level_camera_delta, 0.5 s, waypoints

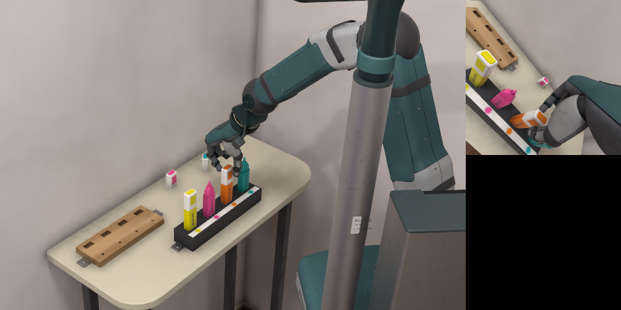R 19 959 1365, 18 98 2, -80 14 59, 18, tips 15 24 124, 15 70 126, 6 43 70. Base. Camera 1083, 2 56 83, 100 -3 0

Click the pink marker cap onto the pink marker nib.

R499483501499503501506t500496500i500504500m500500504 B500500500
